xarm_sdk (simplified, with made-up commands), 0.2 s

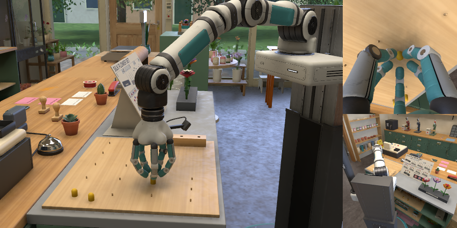R 723 292 46, 0 0 -100, 76 64 0, 28, tips 0 -22 147, 20 -6 146, 13 18 147, -13 17 146, -21 -7 146. Base. Camera 1008 1176 484, -34 -90 -29, -94 35 1
arm.set_servo_cartesian([723.0, 292.2, 46.1, 179.9, -0.2, 130.1])
arm.set_gripper_position(148)
arm.move_thumb(0.0, -22.1, 146.9)
arm.move_index(20.3, -6.5, 146.4)
arm.move_middle(12.9, 17.8, 146.6)
arm.move_ring(-12.6, 17.2, 146.4)
arm.move_little(-20.9, -6.9, 146.4)
base.move(0.0, 0.0, 0.0)

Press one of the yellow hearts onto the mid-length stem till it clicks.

arm.set_servo_cartesian([723.7, 292.0, 33.7, 179.8, -0.2, 130.1])
arm.move_thumb(0.0, -22.2, 146.9)
arm.move_index(20.6, -6.5, 146.5)
arm.move_middle(13.2, 18.0, 146.7)
arm.move_ring(-12.9, 17.5, 146.5)
arm.move_little(-21.3, -6.9, 146.6)
